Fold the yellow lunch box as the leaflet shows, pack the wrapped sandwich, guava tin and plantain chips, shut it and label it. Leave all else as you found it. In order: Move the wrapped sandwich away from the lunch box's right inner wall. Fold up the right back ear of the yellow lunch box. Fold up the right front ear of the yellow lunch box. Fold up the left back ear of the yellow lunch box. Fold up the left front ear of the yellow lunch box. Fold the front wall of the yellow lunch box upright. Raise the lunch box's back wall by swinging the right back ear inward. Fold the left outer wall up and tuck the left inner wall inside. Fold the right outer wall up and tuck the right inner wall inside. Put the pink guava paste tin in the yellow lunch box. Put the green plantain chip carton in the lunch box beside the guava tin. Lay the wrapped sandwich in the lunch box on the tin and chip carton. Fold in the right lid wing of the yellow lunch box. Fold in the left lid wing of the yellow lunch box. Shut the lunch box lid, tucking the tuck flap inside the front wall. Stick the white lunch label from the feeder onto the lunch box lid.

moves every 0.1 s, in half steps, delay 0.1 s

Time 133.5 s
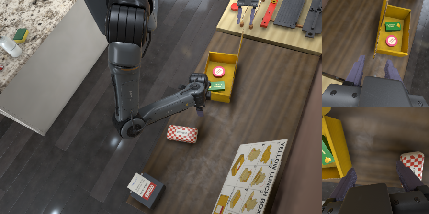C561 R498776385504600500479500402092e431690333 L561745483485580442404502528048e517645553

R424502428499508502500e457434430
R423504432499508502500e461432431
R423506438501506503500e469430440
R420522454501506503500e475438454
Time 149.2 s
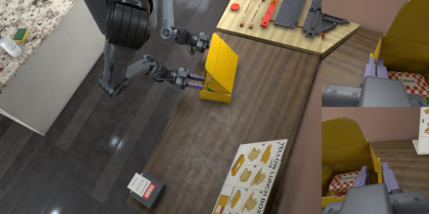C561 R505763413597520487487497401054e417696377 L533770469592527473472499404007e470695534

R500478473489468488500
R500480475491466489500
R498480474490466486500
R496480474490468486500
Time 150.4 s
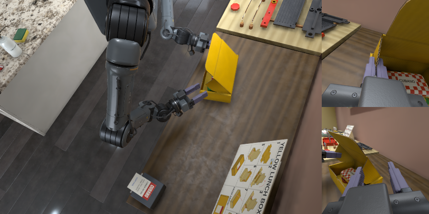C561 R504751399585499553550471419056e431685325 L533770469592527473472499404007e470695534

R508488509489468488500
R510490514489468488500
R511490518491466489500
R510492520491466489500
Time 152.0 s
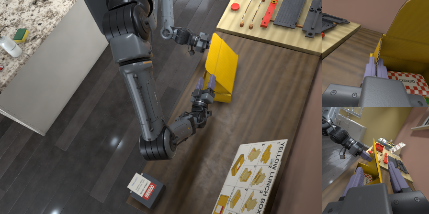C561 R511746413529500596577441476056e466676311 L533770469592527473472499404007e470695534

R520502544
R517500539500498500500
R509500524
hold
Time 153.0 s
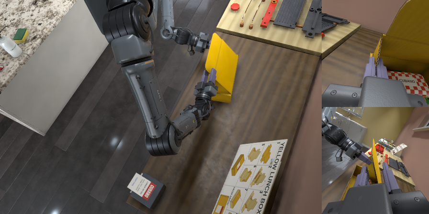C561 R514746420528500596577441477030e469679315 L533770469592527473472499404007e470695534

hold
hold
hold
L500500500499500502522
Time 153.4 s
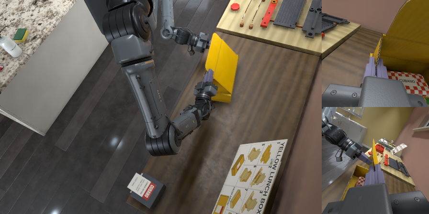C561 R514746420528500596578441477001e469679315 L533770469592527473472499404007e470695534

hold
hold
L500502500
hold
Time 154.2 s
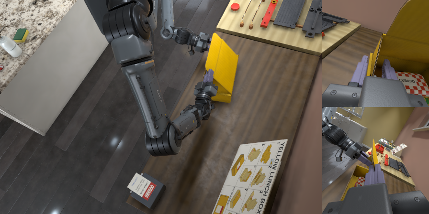C561 R514746420528500596578441478001e469679315 L532770470592527473472499404050e468694536

R491508501495500484500 L442480532511508506500e464472554
R488512505491500470500 L476486530520520509500
R490514505490500465500 L497488530524526510500
R491516503488500465500 L494490527524528510500
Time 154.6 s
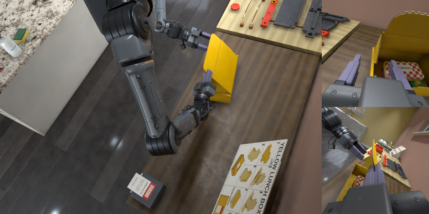C561 R512748420528500596568429480001e469680316 L522766476588535468463507407066e466686549

R489516503489500463500 L490492526524528510500
R491516503489500463500 L492492525524526512529
R491518503489500463500 L496490520524526512500
R492518504487500460500 L496490513524526512500
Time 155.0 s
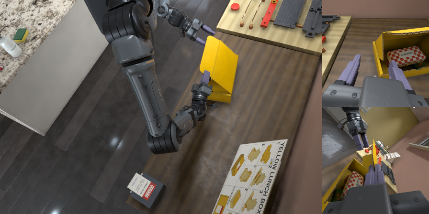C561 R509751421528500596547413486001e470682318 L520764482577549459444519419066e471673561

R493516502487500460500 L496490505524526512500
R493516502489500463500 L501490496524526510500
R493518502489500463500 L504490489524528510500
R493518502489502463500 L503488482524528512500
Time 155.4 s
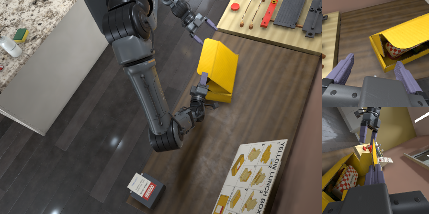C561 R507755422527500596517402495001e471684320 L520761482561565455425528440094e475664567

R493518502489502463500 L505488483524526512500
R495518503489502463500 L505488483524526512500
R496518501489500463500 L504488480524526512500
R496518501489500463500 L503488482524526512500e539482497
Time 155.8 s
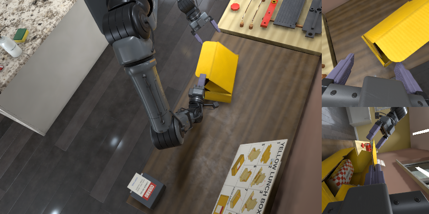C561 R506758422528499596492400501001e471686324 L521759478548576457414530459094e481659569

R495520503486500464500 L504484480524526512500
R496522507484500464500 L504482480521526513500
R496524507482498463500 L505482477521526513500
R496526507480496464500 L506484473519524512500
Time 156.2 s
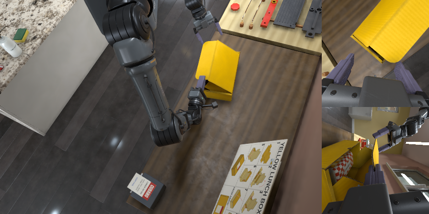C561 R505761422530496595465407507002e471689327 L521757475532588465405528483094e491656566

R503516499484498464500 L502496473521524513500
R501516498489498463500 L498504466523526514500
R498516499489500463500 L496512459526526512500
R501514498491500463500 L499518451526526512500
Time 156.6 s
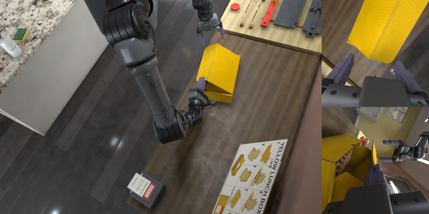C561 R505766422528500596442421517001e473691330 L522756469518595475402520506094e505661555

R503514499491500463500 L497520449526526512500
R503514499491500463500 L496518453524524512500
R503512499491500462500 L496510472515514507500
R503512499491500463500
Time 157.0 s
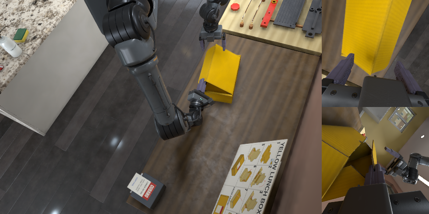C561 R506769422528500596420444523001e473693335 L522760458507599490404509527094e517667536

R499508502495500477500
hold
L501500498
hold
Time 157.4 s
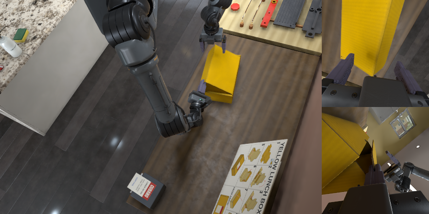C561 R506771422528501596416452525001e473694336 L522760458507599491404509527094e517667536

hold
hold
hold
R500496500
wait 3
L510540495501504503486e503508484
R499498502503500499514 L520572490501506504500e503518471
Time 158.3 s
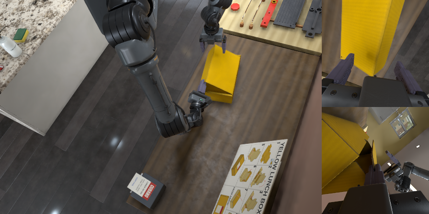C561 R506771422528501596416452525001e473693336 L522761458506599491404509528094e518668535

L518556491
R497498501 L507524498
R493494502
R486492498 L500500500500500500500
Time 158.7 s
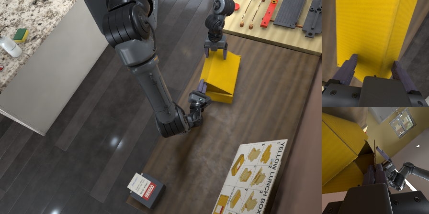C561 R505770422528500596416452524015e473693336 L525771457504600491405507530080e518670532

R480494464
R477500432499500497540
R493508437495500488540
R516510463493500477540e497510516
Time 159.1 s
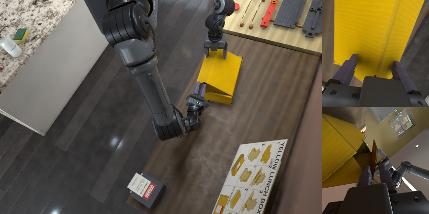C561 R502770413528500596415454525037e470692331 L525771457504600491405506530080e518670532

R529512486493500470540e502516532
R535514490491502468500
R535516488489502467500
R535518490489502469500
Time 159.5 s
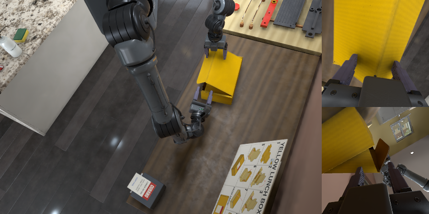C561 R509773409529500596406480528068e470695338 L525771457504600491405506529080e518670532

R534516492491502470500
R530516499492502472500
R523518514495502484500
R517520526
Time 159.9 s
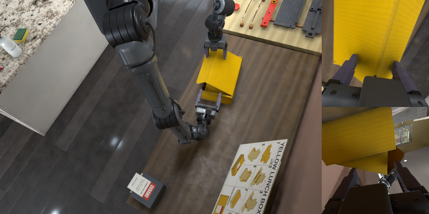C561 R515776408530500596404499530084e469699349 L525771457504600491405506529080e518670532

R510524520
R504526508
R500516500
R498512499497500501500
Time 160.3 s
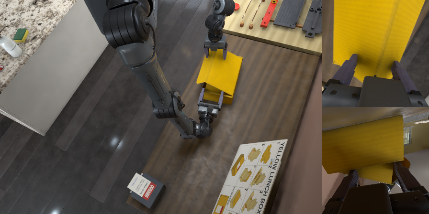C561 R517780412530498595405500530083e469701357 L525771457504600491405506530081e518670532

hold
hold
L513506493494506486490
L523510488489510474483
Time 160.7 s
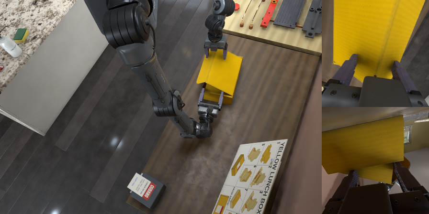C561 R517780411530497595405500530083e469702358 L526771456508599489406511531081e517670532

L521508492490506472500
L516504495493502477500
L509502499494500486500
hold
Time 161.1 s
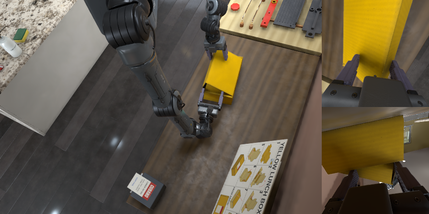C561 R517780411530497595405500530083e469702358 L528773455522596485409526533064e515670536

hold
L504500499501500498496
hold
L504502499499500497500
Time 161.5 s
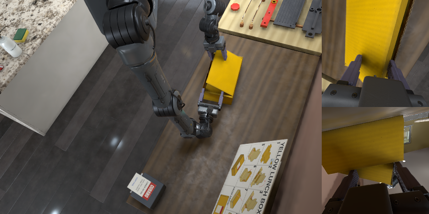C561 R517780411530497595405500530083e469702358 L529773455523596484410527533061e515670536

L502508501496500492500
L497516503494500486503
L492524504493500481500
L490526505493500481500
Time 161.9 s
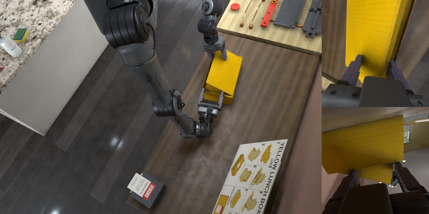C561 R517780411530497595405500530083e469702357 L528775455529594481412534532061e513671538

L492518506494500486500
L494512505496500492530
L485510508500498500500
L476510509503496505500
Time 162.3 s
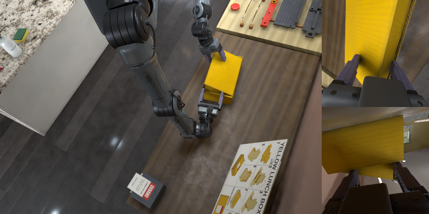C561 R517780411530497595405500530083e469702357 L527778456537590479415543531085e511672538

L467510511501496509500
L471512512501498509500
L469524513
L476532509
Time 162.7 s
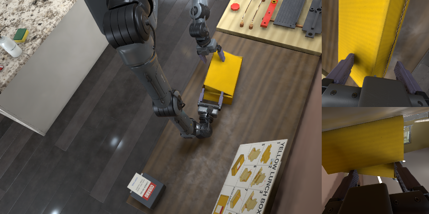C561 R517780411530497596404500530083e469702357 L522780457534592480412538529094e509673539

L483536507e498512485
L490532505e501512484
L492528504
L493522502
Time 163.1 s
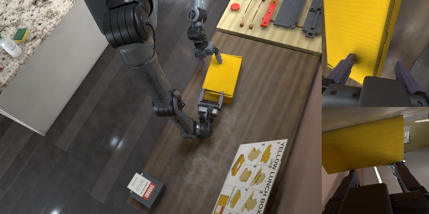C561 R517780412530497596404500530083e469702357 L520787458534592481412538530094e509676536

L495512503
hold
hold
R491488481503508511460 L500464508
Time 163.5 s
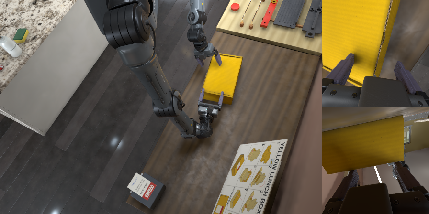C561 R517780412530497596404500530083e469702357 L519789458534592480412538530094e509677535

R481464460512516523460 L507428517501500504460
R468458450517518526460 L533436529498500514460e509448551
R458468453519518525500 L555464545494504525460e514446542
R446480458522520524500 L567478559494504532500e517446533
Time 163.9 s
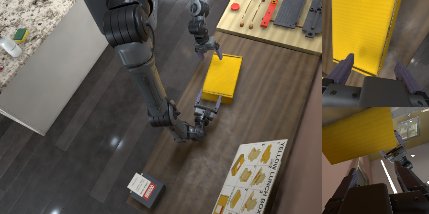C561 R512774403540495591410482539083e461698342 L523777463527594479410532530094e510667545

R439490460522520524460 L568484563496504534500
R436494457520520523470 L569486561496506534460
R437496455520520523500 L566484556496504532460
R436496457521518521500 L539488535498502520460
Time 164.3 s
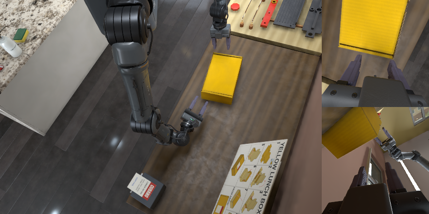C561 R499771394555490583422460547044e444697340 L538774477502597474406510532047e515658548

R435496459521518521500 L511496512500502506460
R433498458520518523500
R436498457520518523500
R440498458520520523500
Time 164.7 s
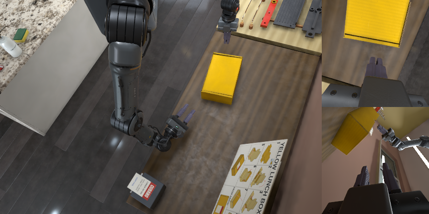C561 R484771384568489573437440550033e429694342 L541772480496596474406505533000e516657548

R437498459520520523500
R435500459520518523500
R436500457518518522500
R436498457518518522500
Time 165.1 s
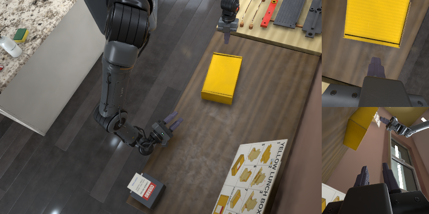C561 R471770374579493561457423547033e416689345 L541772480496596474406505533000e516657548

R436500457520520523500
R436500457520520523500
R435500459520518523500
R436500457520518523500
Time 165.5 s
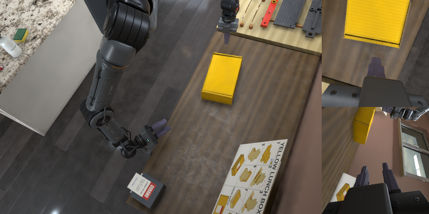C561 R456770364588500548478411540033e405684348 L541772480496597474406505533000e516657548

R436502457519518525500
R433502458517518524500
R434500456518520522500
R433502458520520523500
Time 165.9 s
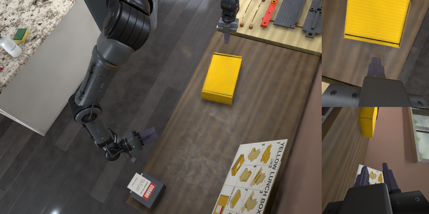C561 R442770354593511536501404528033e398678350 L541772480496596474406505533000e516657548

R433502458520518523500
R434502456520518523500
R432502458520520523500
R431502459518520522500
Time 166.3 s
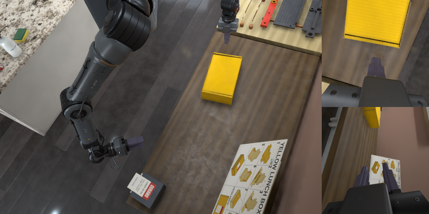C561 R427771344594523525521403511033e393673351 L541772480496596474406505533000e516657548

R433502460518518522500
R434502456519518525500
R432502456519518525500
R439506456518518522500
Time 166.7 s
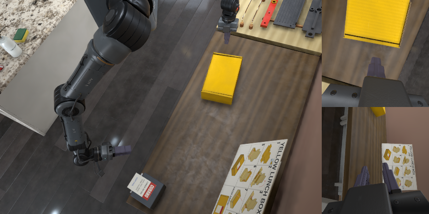C561 R412771335591537516539408493033e389669350 L541772480496596474406505533000e516657548

R452510453518518522500
R484518445520518523500
R510528436519518525500
R523532434519518525500
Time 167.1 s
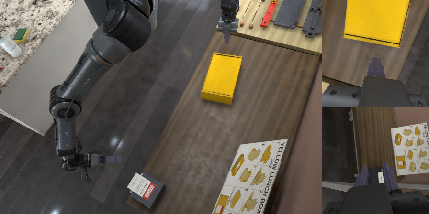C561 R405774323585551510552419474033e389666345 L541773480496596474406505533000e516657548

R521530440518518522500
R512518462510512514500
R504506487
hold
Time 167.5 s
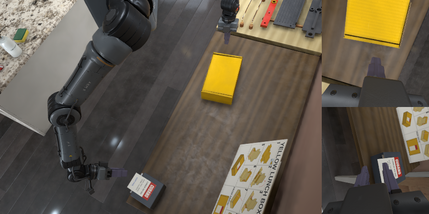C561 R409779313579561508559429460033e391665340 L541772480496596474406505533000e516657548

hold
R522520484500496500500
R544538468500492500500
R551528466
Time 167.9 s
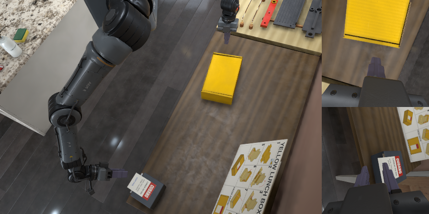C561 R411782311578561509560429462033e396670338 L541773480496597474406505533000e516657548

R532508477
R511500491
R505500497
hold
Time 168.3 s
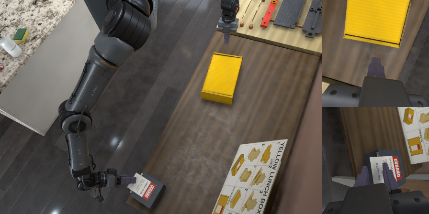C561 R418784307578561510560429463033e398670336 L541773480496596474406505533000e516657548

R500500500500498500467
hold
R500500500500500500500
hold
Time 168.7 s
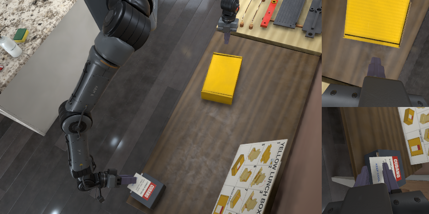C561 R418784307578561511561429463033e398671336 L541773480496596474406505533000e516657548

hold
hold
hold
hold
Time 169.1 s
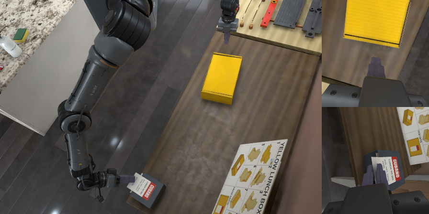C561 R417783307579560511559428463007e398670336 L541773480496596474406505533000e516657547

R501504498
R496468501
R492436506
R488448517504500508500e466424475
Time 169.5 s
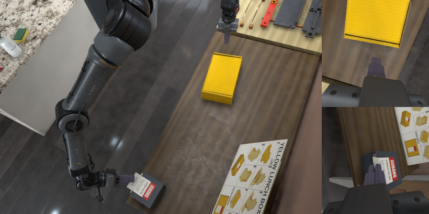C561 R417776307579560510560428464000e391660334 L542772480496596474406505533000e516657547

R507466519e498464468
R524476518e510484468
R519480519501498498500e510486474
R515484519e514490475
